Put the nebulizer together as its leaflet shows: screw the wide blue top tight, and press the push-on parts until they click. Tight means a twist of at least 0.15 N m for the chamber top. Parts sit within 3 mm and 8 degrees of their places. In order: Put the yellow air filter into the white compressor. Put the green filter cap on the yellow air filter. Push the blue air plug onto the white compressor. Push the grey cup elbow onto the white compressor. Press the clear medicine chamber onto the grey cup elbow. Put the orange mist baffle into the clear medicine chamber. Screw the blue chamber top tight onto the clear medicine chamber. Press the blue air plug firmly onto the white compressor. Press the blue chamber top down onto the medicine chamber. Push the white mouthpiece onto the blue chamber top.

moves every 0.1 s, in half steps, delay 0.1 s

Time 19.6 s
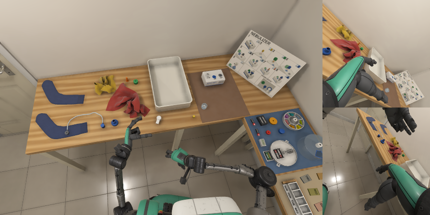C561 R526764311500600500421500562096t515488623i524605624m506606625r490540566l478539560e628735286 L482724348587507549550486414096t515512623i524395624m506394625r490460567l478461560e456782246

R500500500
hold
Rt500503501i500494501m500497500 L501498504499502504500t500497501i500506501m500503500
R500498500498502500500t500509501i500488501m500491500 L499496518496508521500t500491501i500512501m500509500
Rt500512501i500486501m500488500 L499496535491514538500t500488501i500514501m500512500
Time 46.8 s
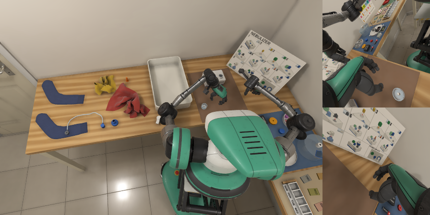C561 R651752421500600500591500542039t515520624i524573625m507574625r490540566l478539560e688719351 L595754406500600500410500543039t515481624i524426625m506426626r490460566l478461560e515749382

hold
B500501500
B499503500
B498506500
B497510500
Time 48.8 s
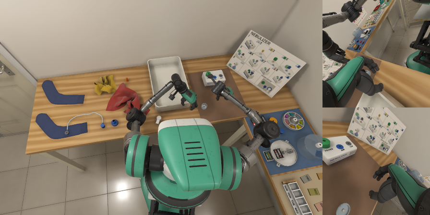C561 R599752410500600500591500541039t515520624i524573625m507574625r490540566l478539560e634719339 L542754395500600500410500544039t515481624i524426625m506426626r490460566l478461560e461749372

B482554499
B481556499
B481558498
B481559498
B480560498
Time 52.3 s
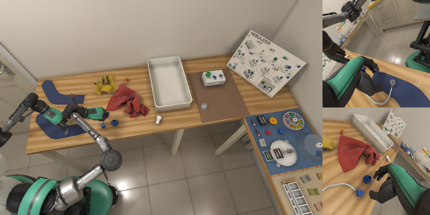C561 R412752373500600500593500537039t515520624i524573625m507574625r490540566l478539560e446719302 L355754360500600500412500547039t515481624i524426625m506426626r490460566l478461560e274749341

B497511500
B497507500
hold
hold
hold
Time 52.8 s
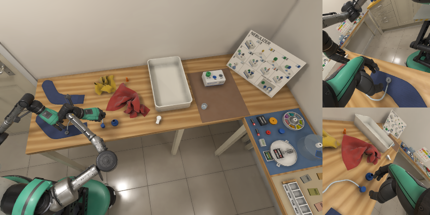C561 R408752373500600500593500537039t515520624i524573625m507574625r490540566l478539560e442719301 L352754360500600500412500547039t515481624i524426625m506426626r490460566l478461560e270749340

hold
hold
hold
hold
hold
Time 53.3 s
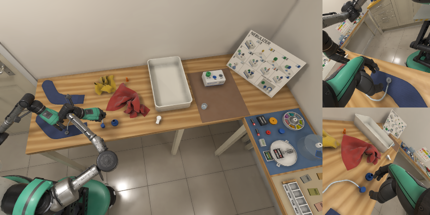C561 R409752373500600500593500537039t515520624i524573625m507574625r490540566l478539560e442719301 L352754360500600500412500547039t515481624i524426625m506426626r490460566l478461560e270749340

R501506496500498500500 L506506497500498500500
R502512491500496500500e506494491 L507512497500496500500
R503526493e510492488 L506524497
R502536498e505498493 L502534498
R500548498 L500546500
R498552500 L500548500
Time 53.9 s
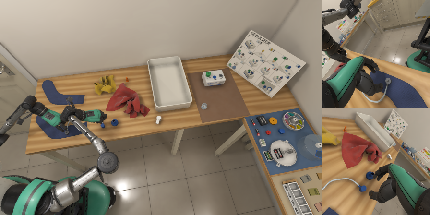C561 R409758372500600500592500539039t515520624i524573625m507574625r490540566l478539560e444719299 L353760359500600500411500545039t515481624i524426625m506426626r490460566l478461560e269752338

R500556500 L500550500
R500554500 L500548500
R500552500 L500550498
R500552498t500502500i500499500m500498500 L500548498t500498500i500502500m500502500
R500542498t500505500i499497500 L500540500t500497500i500501500m500502499
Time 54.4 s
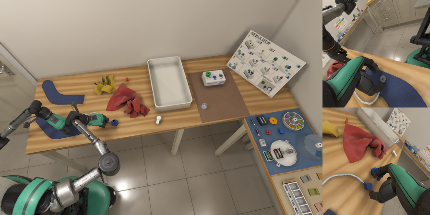C561 R409772372500600500592500539039t515520624i524573625m507574625r490540566l478539560e444725298 L353773359500600499411500545039t515481624i524426625m506426626r490460566l478461560e267758334

R500530500t500502500i500499500 L500528500t501490499i500504500m500505499r500500498l501500498
R500516500t500505499i500497499m500497499 L500516500t500499500i500501500m500501500r500499500l501500500
Rt500499500i500501500m499500500 Lt501493499i500504499m500504499r500500499l500500499
Ri500501500m500501500 Lt500504500i500499500m500498500r500500501l500500501
L500498498
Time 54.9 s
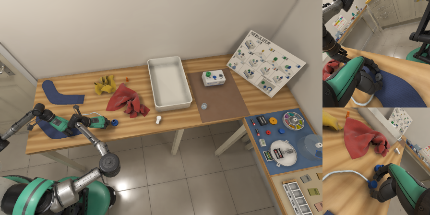C561 R409778372500600500592500539033t515523624i524572625m506571625r490540566l478539560e443726298 L353778360500600500411500545028t516474624i524430625m506431624r490460565l479461559e267759333

R500500500t500501500i500498500m500498500 Lt499501501i500500501m500501501
R498502500t500504500i500495500m500496500 L498500498t500497501i500504501m500504501
Rm500496500 L496502499i500505500
R498502500t500504500i500495500m500496500 Lt500495500i500506500m500505500
Rt499503500i500495500m500496500 Lt500495500i500507500m500506500
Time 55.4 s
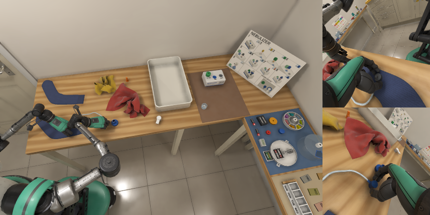C561 R409778372500600500592500539026t516526624i524567625m506568625r490540566l478539560e443727298 L352778359500600500411500545025t515473625i524434626m506433626r490460566l479461560e266759333

Rt499503500i500495500m500496500 L500500500t500495500
Rt500503500i500495500m500496500 Lt500498500i500506500
Rt500501500i500497500m500496500 Lt500496499i500503499m500502499
R500496500t500499500i500501500m500495500 L500498500t501488497i499506498m500506498r500500498l500500498
R500480500t500504499i499497499m500499499e502486502 L500480500t502481494i498508497m500509496r500500497l501500497
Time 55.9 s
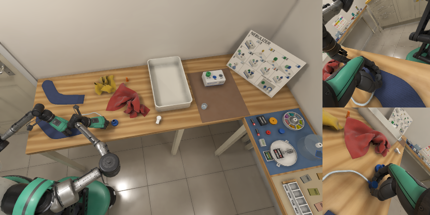C561 R409778372500600500592500539021t515527624i524563626m506562625r490540566l478539560e443727298 L352778359500600500411500545018t515471625i524439626m506437626r490460565l479461559e266759333

R498460502500498500500t501513497i499494498m500497498r500500498l501500498 L500462498500498500500
R487450515500486500500t501517496i499492498m500496498r500500497 L494450491502488500500t501482494i499509497m500509496r500500497l501499497
R469450530500474500500t501514496l501500497 L486452482502474500500m500510496r500500497
R452462546500462500500t502514496i499492498m499494498r500500497 L481464473500462500500l500500498
R438474557500452500500m499493497r500500497l501500498 L478476470500452500500t501481494i498510497m499511496r500500497l500500498
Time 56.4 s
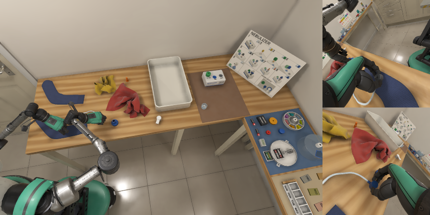C561 R403768378500600500584500554018t515530624i524562626m506563625r490540563l479539557e441722302 L350768356500600500405500530016t516470624i525439626m507437626r490460561l479460555e262758333

R430484560500448500500t502514496i498490497m499492497r500500497l500500498 L480484471500448500500t501479493l500500498
R426488559502448500500t502516495r500500497l500500498e468490535 L484488472500448500500r500499497l500499498
R421492556502448500500t502519494i498489496m500491496l500500498e466490535 L489492476500448500500m500511495l500499498
R417494553502448500500r500501497l500501498e466496533 L493494477500448500500
R411498548502448500500l500501498e462502534 L497498482500448500500r499499499
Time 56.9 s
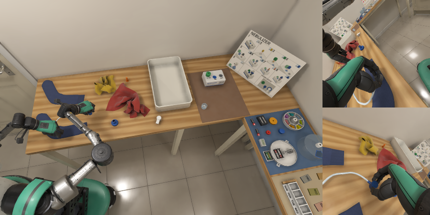C561 R384765393501600499551501586017t515530624i524561625m506562625r491540559l479540553e433721312 L346765349500600500401500483016t515470624i524440626m506438626r490459557l479459552e254762328

R409498544502446502500m500492497l500501498e461502532 L498498488500448500500t502479493l500499499
R406500541502446502500e459502530 L500500492500448500500
R405502535502448502500r499501499l500501499e455504531 L501502494500448500500r500499499
R402504531502448502500e451504530 L502502500500448500500
R399508526500448502500 L503506506500448500500
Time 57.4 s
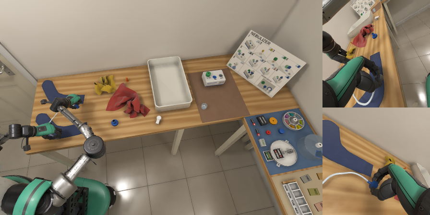C561 R360765403500600500506500600017t515530624i524561625m506562625r490541557l478541551e421721320 L346766348500600500420500440016t515470624i524440626m506438626r490458556l478458551e256764327

R396510522500448500500r500502499 L502508512502448500500
R396512518502448500500 L501512516500448500500
R399516514502450502500 L498514523500450500500
R404520508500454502500 L497518525500454500500
R416524506500460502500e442510515 L492522524502460500500
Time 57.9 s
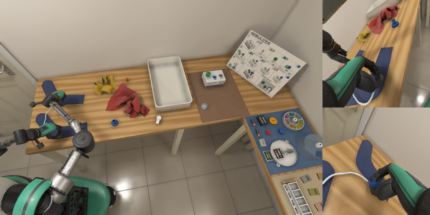C561 R334769408501600499462501592017t515530624i524561625m506562625r490543556l478542551e404724327 L346769353500600500454500411016t515470624i524440626m506438626r490458556l478458551e263766326

R427524504502468502500 L490524522502468500500
R446526504502478502500 L487524519500480502500
R464526503500488502500 L488524512500488502500
R482522501500494500500 L491522506
R494518499 L496520501
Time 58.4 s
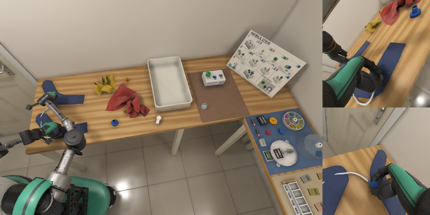C561 R321775409500600500445500584017t515530624i524561625m506562625r490543556l478542551e394727329 L344775357500600500471500404016t515470624i524440626m506438626r490458556l478458551e262768324

R500514500 L500514500
R502514500 L502512500
R502510500 L500508500
R500506500 L500506500
R500502500
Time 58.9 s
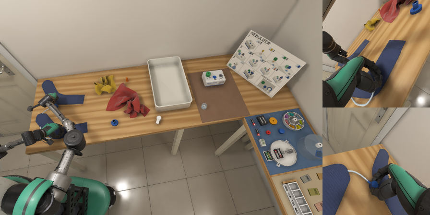C561 R321778409500600500445500584017t515530624i524561625m506562625r490543556l478542551e394728329 L343778357500600500471500404016t515470624i524440626m506438626r490458556l478458551e260769323

hold
hold
Rt501510497i499495498m500496498 Lt501489497i499505498m500506498
R500498500t500499500i500499500m500499500 Lt501500500i500501500m500501500
Ri500501500m500501500 L500498498t500501500i500499500m500499500
